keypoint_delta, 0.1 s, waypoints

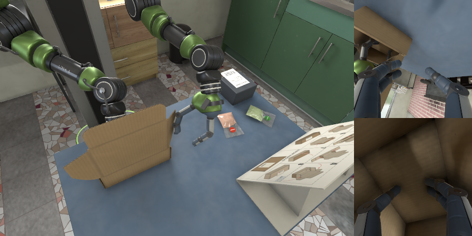R -153 619 357, 5 100 -4, -19 4 98, 51, tips 0 -34 145, 12 32 147, -12 37 147. L 47 511 361, -48 75 -45, 82 20 -53, 48, tips 0 34 145, 12 -32 146, -12 -31 146. Base. Camera 640, 2 77 64, 100 -3 0

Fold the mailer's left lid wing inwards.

R496513504505498489505502498t500500500i500507504m500502501 L471496494494500501491497513t500500500i500499500m500497500 B500500500
